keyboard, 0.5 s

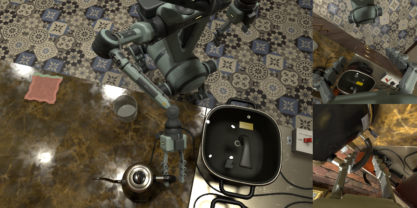R 67 900 95, 2 47 -88, 89 39 23, 52. L 278 720 583, 0 100 0, 86 0 51, 116. Camera 1895, 0 92 40, 100 0 0

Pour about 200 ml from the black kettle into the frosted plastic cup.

R> f6 s11
